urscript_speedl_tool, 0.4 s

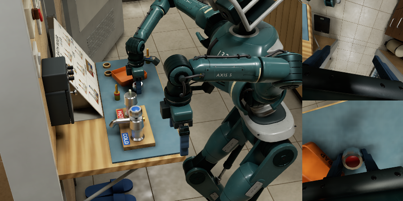R -106 1241 1784, -1 100 -1, 18 0 -98, 46. L 39 867 1015, 0 100 0, 19 0 -98, 110. Base. Camera 1263, -2 59 81, 100 4 0

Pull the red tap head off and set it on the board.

speedl(in_tool([0.001, -0.001, 0.001, 0.01, 0.00, 0.00]), a=5) # right
rq_move(120) # right
speedl(in_tool([0.000, 0.000, 0.000, 0.00, 0.00, 0.00]), a=5) # left
rq_move(0) # left
set_base([0.000, 0.000, 0.000])
